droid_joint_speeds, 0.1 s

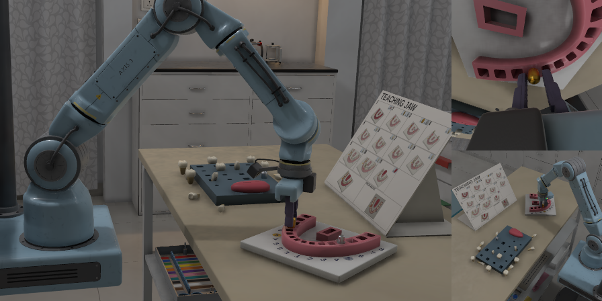R joints 15 34 -8 106 -5 47 -6, 525 -177 61, 1 0 -100, -55 -83 0, 24. Torso joints 522. Base. Camera 41 -1372 494, 26 94 -23, 96 -26 3

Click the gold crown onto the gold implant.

[0.00, 0.00, 0.00, 0.00, 0.00, 0.00, 0.00, 0.55, 0.000, 0.000, 0.000, 0.00]
